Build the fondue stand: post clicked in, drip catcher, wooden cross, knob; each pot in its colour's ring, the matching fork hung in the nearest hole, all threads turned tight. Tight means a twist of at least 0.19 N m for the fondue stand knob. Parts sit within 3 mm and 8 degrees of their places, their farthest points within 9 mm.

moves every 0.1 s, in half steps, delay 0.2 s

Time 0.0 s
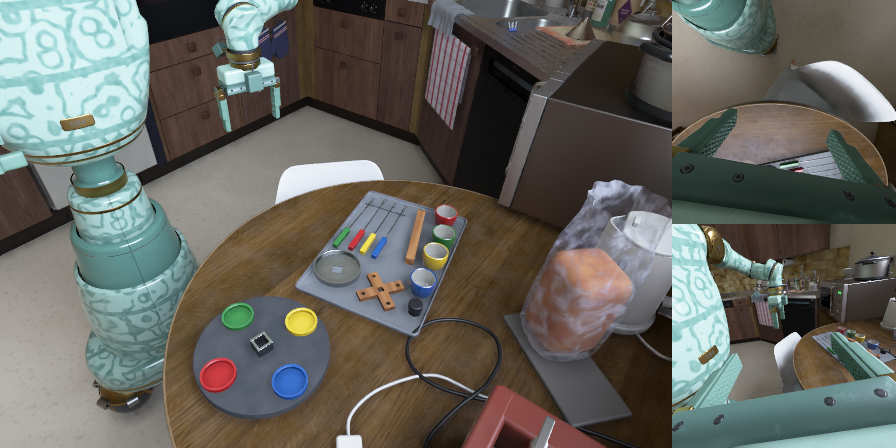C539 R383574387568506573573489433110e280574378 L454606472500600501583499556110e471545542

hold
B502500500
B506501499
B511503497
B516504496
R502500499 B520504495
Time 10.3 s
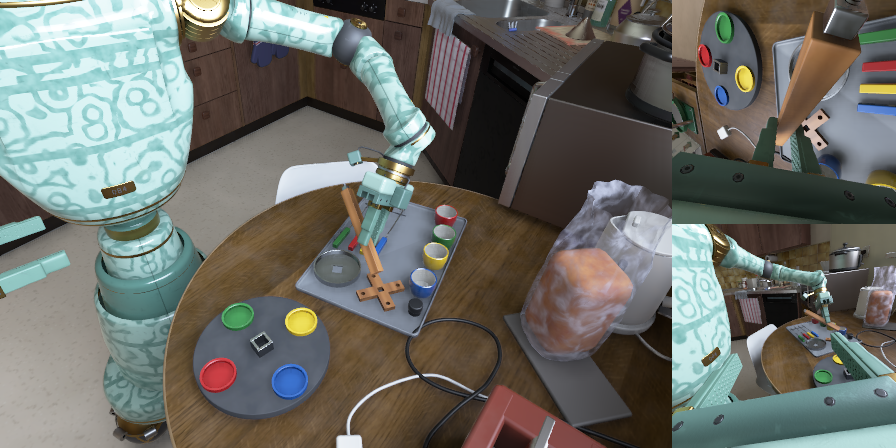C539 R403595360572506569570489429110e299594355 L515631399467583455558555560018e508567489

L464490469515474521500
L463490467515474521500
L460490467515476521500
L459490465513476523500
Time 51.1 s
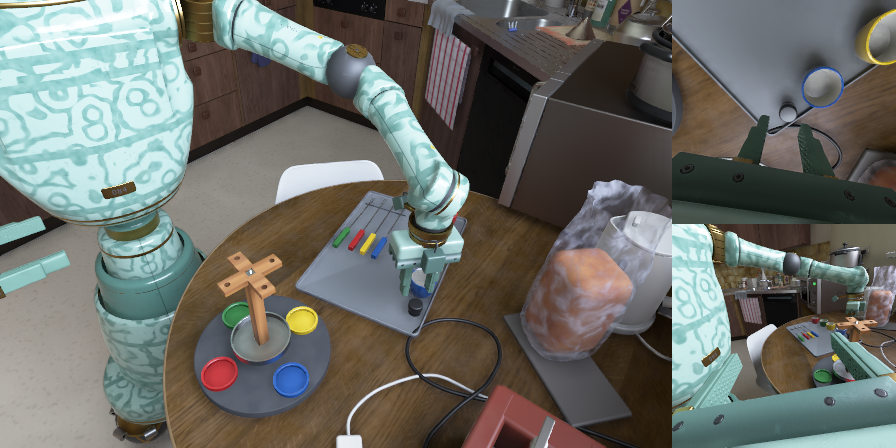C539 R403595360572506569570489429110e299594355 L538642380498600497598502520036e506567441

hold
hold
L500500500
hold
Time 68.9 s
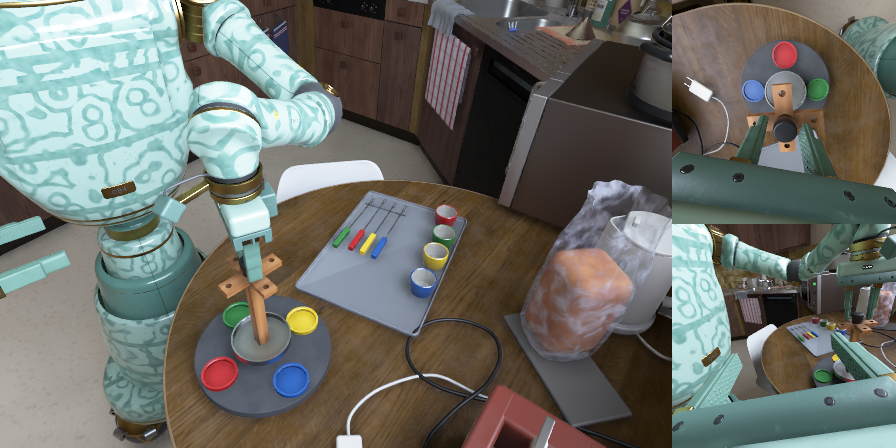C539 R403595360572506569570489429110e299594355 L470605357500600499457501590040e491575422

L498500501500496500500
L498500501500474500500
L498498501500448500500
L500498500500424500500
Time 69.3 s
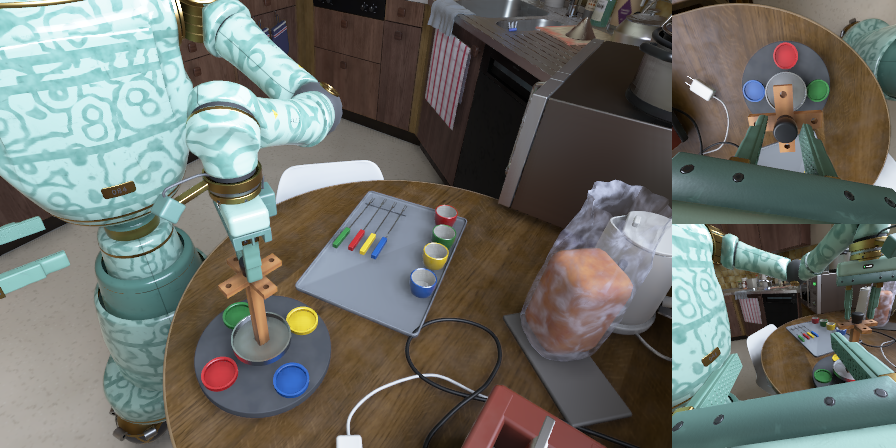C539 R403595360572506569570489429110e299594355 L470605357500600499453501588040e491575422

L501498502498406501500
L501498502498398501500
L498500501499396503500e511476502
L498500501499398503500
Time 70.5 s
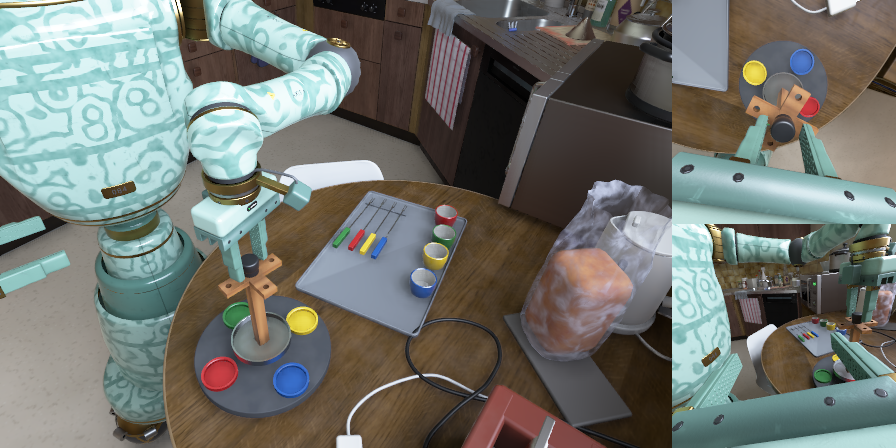C539 R403595360572506569570489429110e299594355 L470605357500600500458500409040e498558423

L499498503498396501500
L499500503501396502500
L498500501501398502500
L500498500498396501500
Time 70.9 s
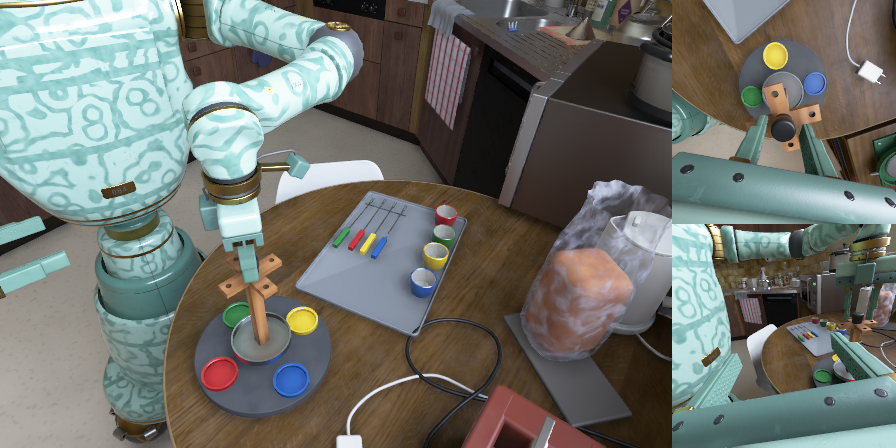C539 R403595360572506569570489429110e299594355 L470605357500600500536500407040e499553423

L500498500497396499500
L499498503500396500500
L498500501501396502500
L498500501500396500500
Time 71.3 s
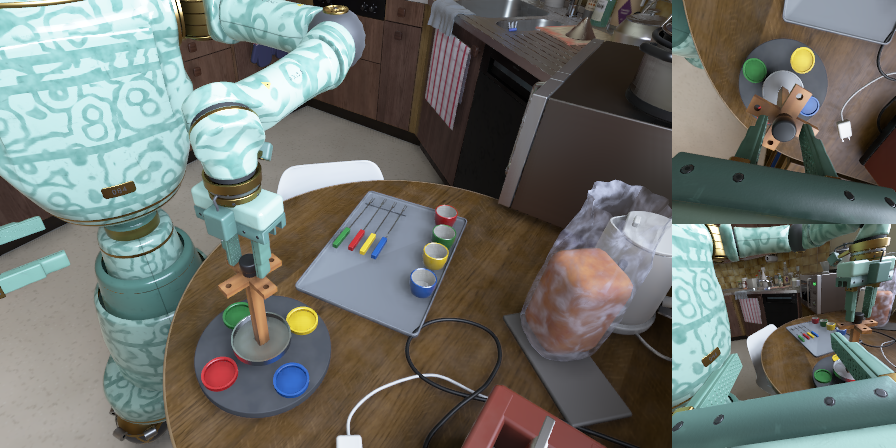C539 R403595360572506569570489429110e299594355 L470605357500600499587500451040e499547423

L501498502500398500500
L501498502498398501500
L498500501498396501500
L498500501500396500500
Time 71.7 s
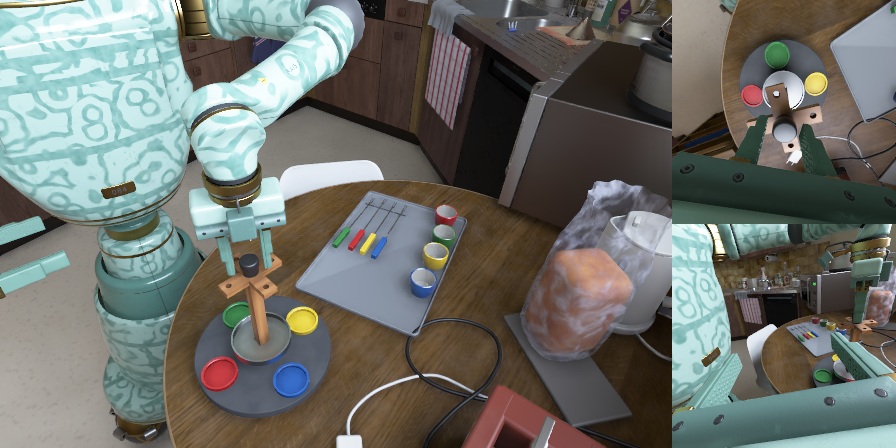C539 R403595360572506569570489429110e299594355 L470605357500600500596500529040e499541422

L498498501500400500500
L500498500500416500500
L501498502500436500500
L501498502499464498500
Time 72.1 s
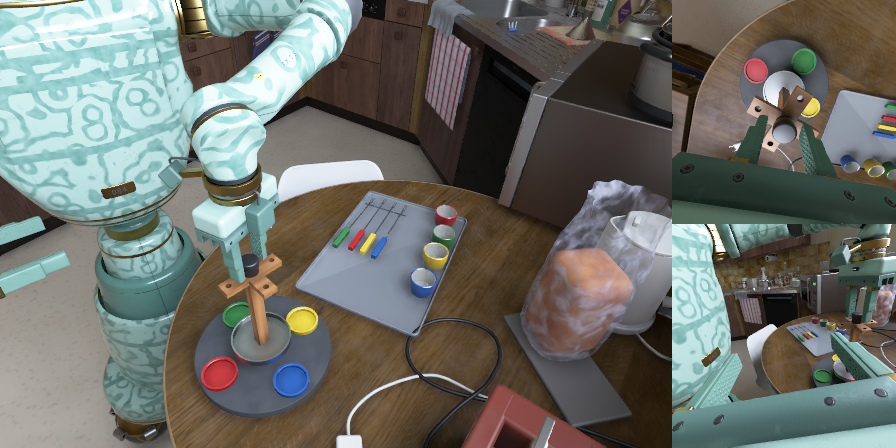C539 R403595360572506569570489429110e299594355 L470605357500600500547500588040e498535422

hold
L498500501
L498500501500500500460
hold
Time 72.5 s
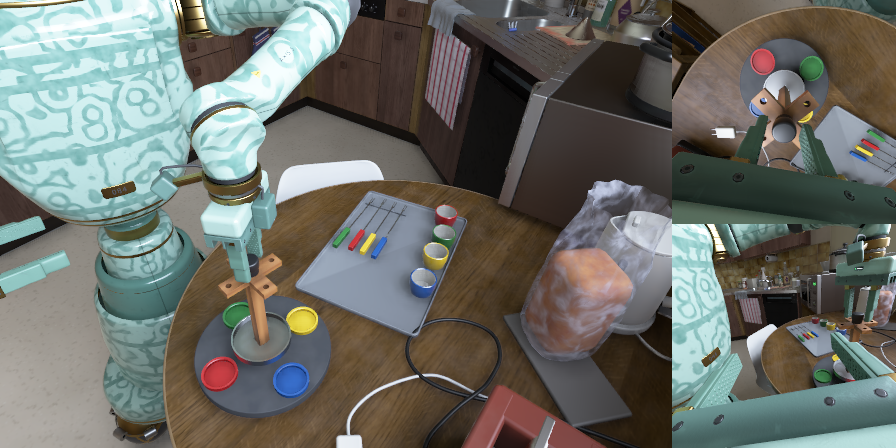C539 R403595360572506569570489429110e299594355 L470605357501600499518500598040e497532421

hold
hold
L500500500500506500500
L500498500501526502500
L500498500501552502500
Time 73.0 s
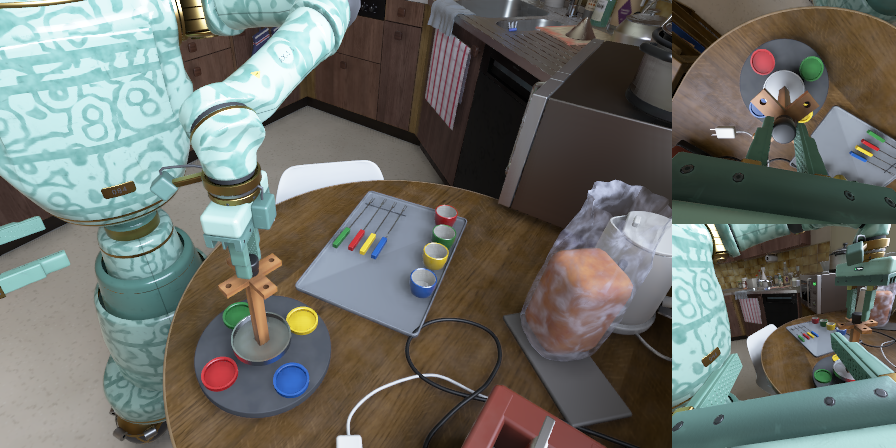C539 R403595360572506569570489429110e299594355 L470605357501600499518500598026e497532421

L500498500500578500500
L500498500500596500500
L500498500500602500500
L500498500500604500500
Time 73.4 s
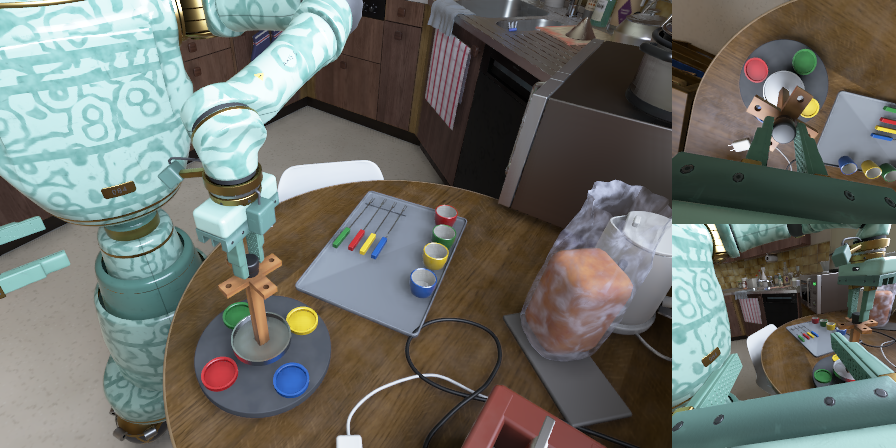C539 R403595360572506569570489429110e299594355 L470605357500600500553500585026e498535422

L499498498500606500500
L499498498500606500500
L499498498500604500500
L499498498500604500500
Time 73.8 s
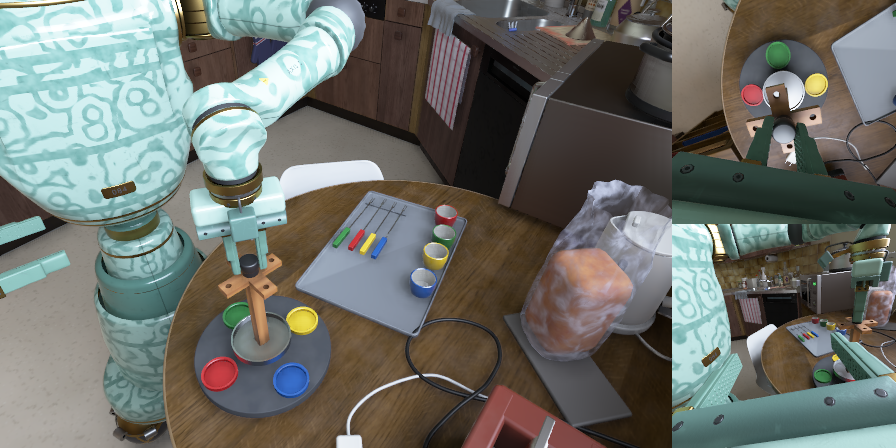C539 R403595360572506569570489429110e299594355 L470605357500600500598500521026e499542423

L499498498500604500500
L499498498500604500500
L497498499500604500500
L497496499500604500500
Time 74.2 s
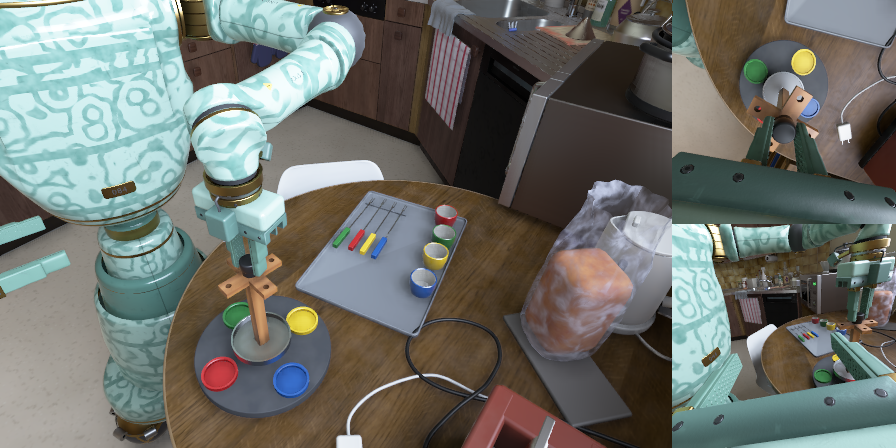C539 R403595360572506569570489429110e299594355 L470605357500600500583500445026e499547423

L497496499500606500500
L497496499500604500500
L497496499500604500500
L497496499500606500500e494532499
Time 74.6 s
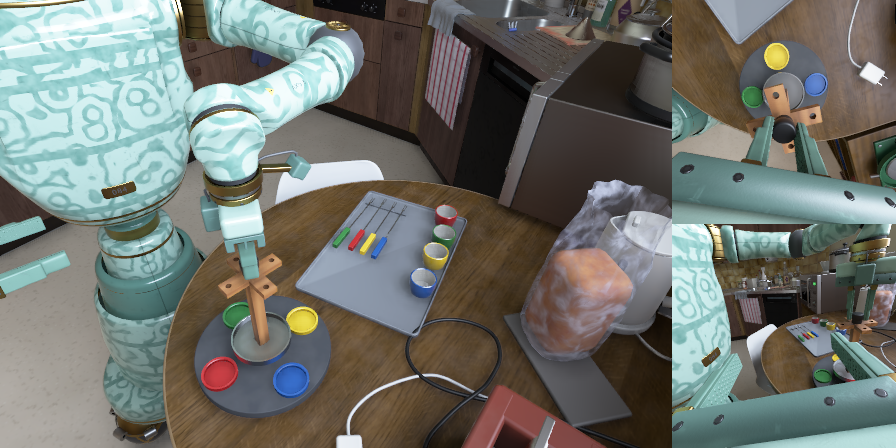C539 R404595360572506569570489429110e299594355 L471605357500600500517500402026e499553423

L497496499500606500500
L497496499500604500500
L497496499500604500500
L499496498500604500500
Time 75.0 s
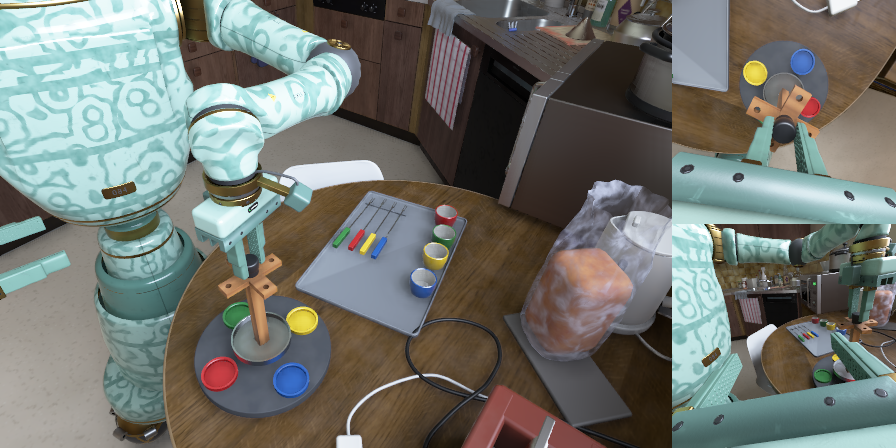C539 R404595360572506569570489429110e299595355 L470605357500600500441500419026e498560423

L499496498499606498500
L499496498499606498500e486530497
L499496498499604498500
L499494498499604498500
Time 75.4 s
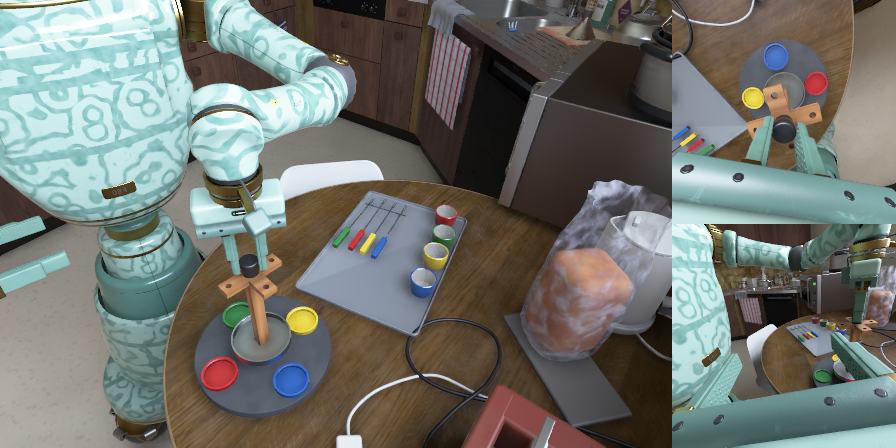C539 R403595360572506569570489429110e299595355 L470605357500600500401500486026e496565423

L499494498499604498500
L499494498499602498500e485528496
L499494498499586498500
L501494497499564498500
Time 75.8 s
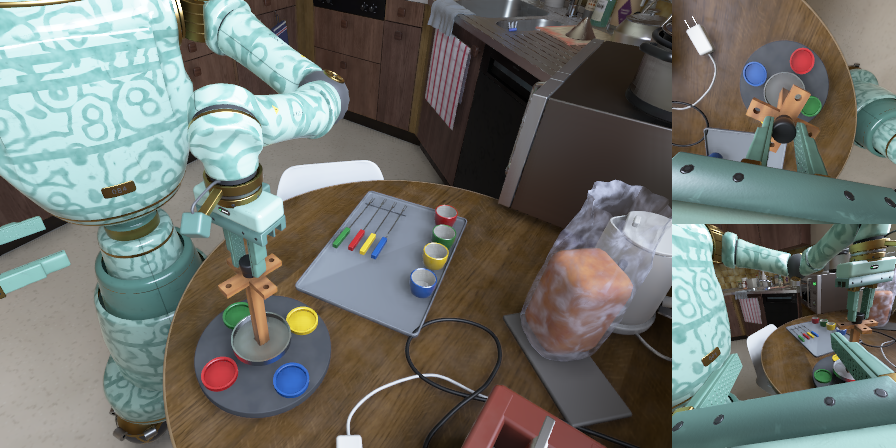C539 R404595360572506569570489429110e299594355 L470606357500600500422500562026e493571422

L501494497499536498500
hold
hold
L501494497497500499514
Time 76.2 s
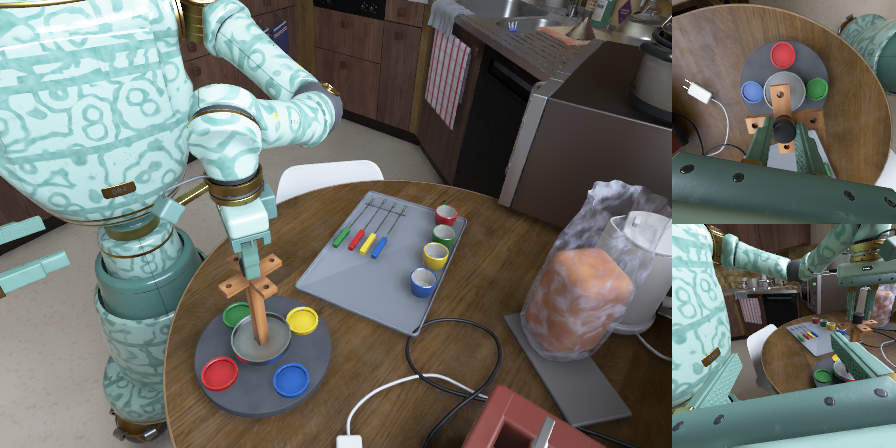C539 R403594360572506569570489429110e299594355 L470606358500600500459500591026e491575422

hold
hold
L498500501
L497500502500494500500
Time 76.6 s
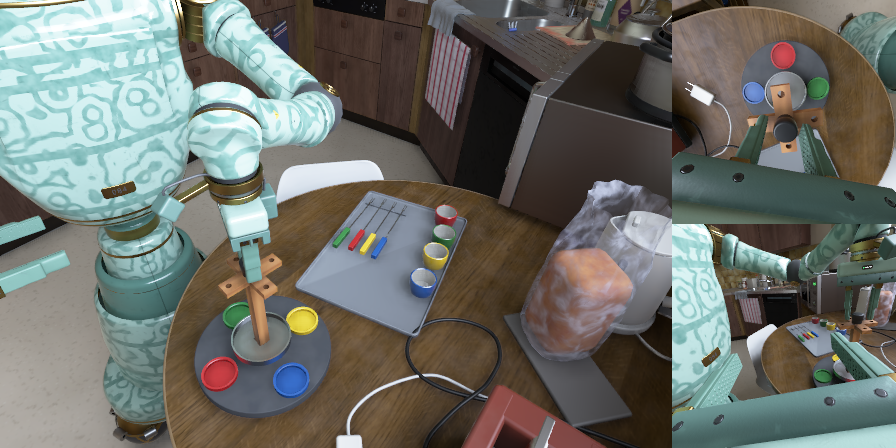C539 R403595360572506569570489429110e299594355 L470605357500600499461501592040e491575422

L499500503500474500500
L501500502500448500500
L500498500500422500500
L498498501500404500500e511478502
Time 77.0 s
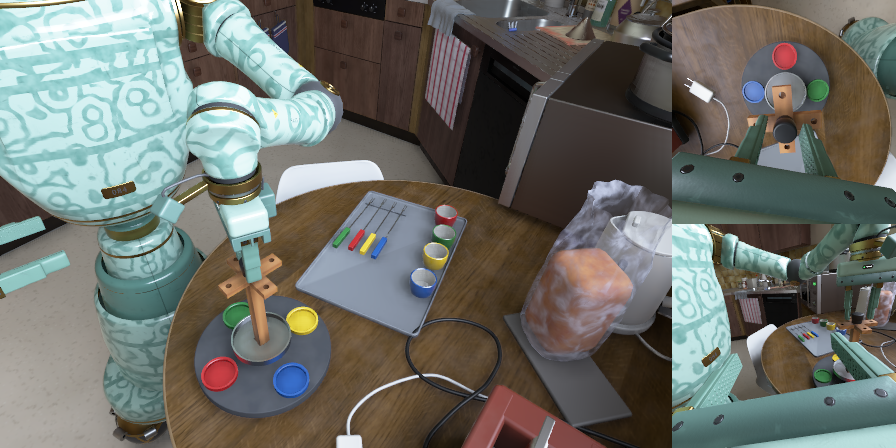C539 R403595360572506569570489429110e299594355 L470605357500600499453501588040e492575422

L498498501498398501500
L498500501498396501500
L501500502498396501500
L501498502498396501500
